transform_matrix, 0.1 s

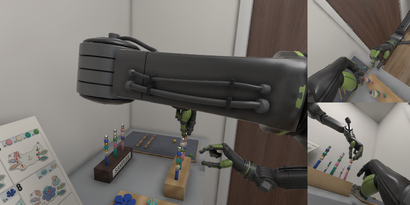R 524 140 58, 40 88 -26, 27 16 95, 15, tips 15 26 125, 15 68 125, 7 43 74, -10 40 66, -22 39 60. L 531 218 161, 6 1 -100, -64 77 -3, 5, tips 15 -36 125, 24 -56 126, 7 -55 126, -10 -42 59, -21 -40 54. Base. Camera -65 479 404, 95 -22 -21, -22 -97 3
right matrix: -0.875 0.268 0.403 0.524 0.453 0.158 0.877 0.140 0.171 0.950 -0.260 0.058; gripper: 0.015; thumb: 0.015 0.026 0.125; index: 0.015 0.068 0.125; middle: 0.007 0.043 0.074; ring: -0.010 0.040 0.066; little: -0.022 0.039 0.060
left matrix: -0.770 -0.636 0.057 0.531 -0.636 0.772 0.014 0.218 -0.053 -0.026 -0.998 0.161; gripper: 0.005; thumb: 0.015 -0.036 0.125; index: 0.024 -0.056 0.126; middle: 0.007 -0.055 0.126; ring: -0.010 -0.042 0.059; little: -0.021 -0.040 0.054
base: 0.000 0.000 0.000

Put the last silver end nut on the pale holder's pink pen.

right index: 0.015 0.068 0.126; little: -0.021 0.039 0.060
left matrix: -0.770 -0.635 0.056 0.531 -0.636 0.772 0.014 0.218 -0.052 -0.025 -0.998 0.160; gripper: 0.009; thumb: 0.015 -0.033 0.125; index: 0.024 -0.059 0.126; middle: 0.007 -0.059 0.126
